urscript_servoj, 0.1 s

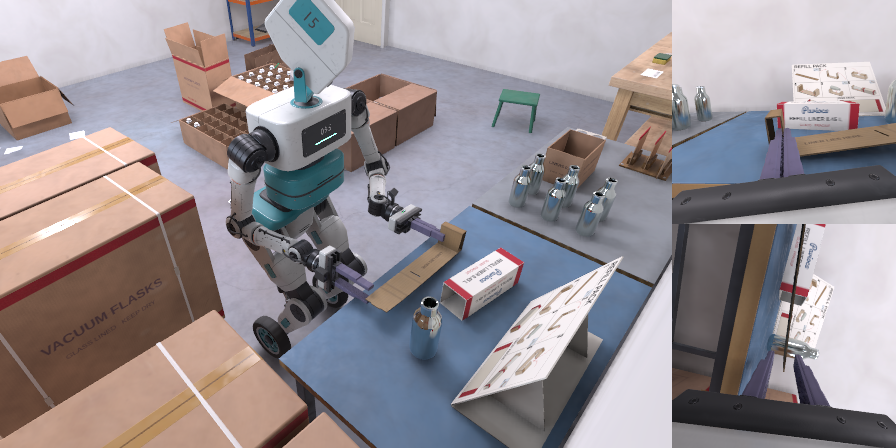R joints -19 2 1 121 -1 -12 87, 522 -257 51, 100 -1 0, 0 11 99, 36. L joints 9 20 -50 109 -64 -53 -94, 549 95 43, 100 -1 0, -1 -99 11, 2. Torso joints 268. Base. Camera 1045 -953 968, -53 58 -61, 75 66 -2
servoj([-0.3381, 0.0355, 0.0208, 2.1075, -0.0235, -0.2025, 1.5203]) # right
rq_move(183) # right
servoj([0.1487, 0.3502, -0.8773, 1.8979, -1.1217, -0.9312, -1.6339]) # left
rq_move(252) # left
set_torso([0.268])
set_base([0.000, 0.000, 0.0000])

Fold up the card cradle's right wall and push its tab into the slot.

servoj([-0.2749, 0.0319, 0.0189, 2.0703, -0.0253, -0.2282, 1.5114]) # right
servoj([0.1469, 0.3495, -0.8770, 1.8943, -1.1325, -0.9282, -1.6185]) # left
rq_move(255) # left
set_base([0.000, 0.000, -0.0003])
